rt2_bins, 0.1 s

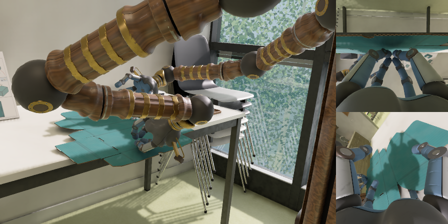R 830 -108 831, 0 93 -38, 0 -38 -93, 144, tips 0 -82 179, 82 0 179, 0 82 179, -82 0 179. L 554 39 776, 85 0 -53, -38 71 -60, 11, tips 0 16 179, 15 0 179, 0 -15 179, -14 0 179. Base. Camera -200 715 1128, 66 -71 -24, -72 -69 6

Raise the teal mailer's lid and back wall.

0 127 129 129 128 126 130 67 128 128 128 128 128 128 128 128 128 128 128 128 138 127 129 128 128 128 241 128 128 128 128 128 128 128 128 128 128 128 128 128 128 128
